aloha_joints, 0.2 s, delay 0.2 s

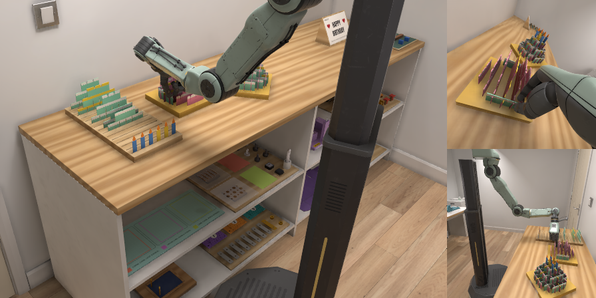R joints 21 29 68 -39 -97 101, 591 -342 78, 12 -10 -99, -56 -83 1, 0, tips 19 43 149, 22 70 150, 8 53 89, -13 48 79. Torso joints 737. Base. Camera -168 1098 914, 29 -78 -56, -93 -37 4
[0.369, 0.507, 1.191, -0.677, -1.684, 1.760, 0.00, 0.019, 0.043, 0.149, 0.022, 0.070, 0.150, 0.008, 0.053, 0.089, -0.013, 0.048, 0.079, 0.737, 0.000, 0.000, 0.000]

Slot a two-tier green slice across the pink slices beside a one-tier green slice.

[0.350, 0.471, 1.419, -0.691, -1.758, 1.570, 0.00, 0.019, 0.043, 0.148, 0.022, 0.070, 0.150, 0.008, 0.053, 0.089, -0.013, 0.048, 0.079, 0.737, 0.000, 0.000, 0.000]
